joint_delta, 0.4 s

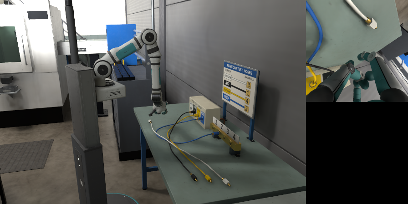R joints 22 52 127 -71 -44 1, 506 2 99, 47 52 -71, 47 54 70, 39, tips 0 28 100, 16 -5 146, 16 21 108, -16 22 108, -16 -5 146. Torso joints 907. Base. Camera -529 -1546 776, 50 81 -30, 84 -53 -2

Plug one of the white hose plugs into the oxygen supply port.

R519521497333513479499t500500500i500500499m499500500r499500500l500500500 B500500500
